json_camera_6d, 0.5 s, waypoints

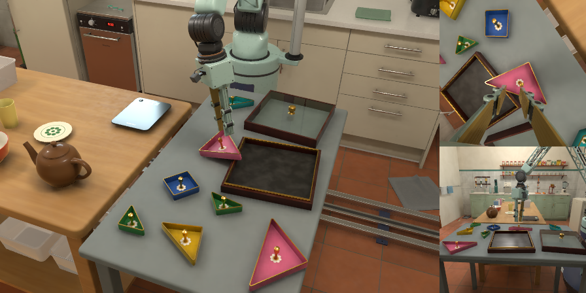R 18 -71 1415, 17 86 48, -42 -38 82, 40. Camera 892, 1 -81 -59
{"arm": {"position": [0.018, -0.071, 1.415], "rotation": [-0.890, 0.345, -0.297, -0.422, -0.377, 0.824], "gripper": 0.040}}

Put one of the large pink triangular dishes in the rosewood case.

{"arm": {"position": [-0.010, -0.069, 1.438], "rotation": [-0.896, 0.371, -0.242, -0.373, -0.337, 0.865], "gripper": 0.040}}
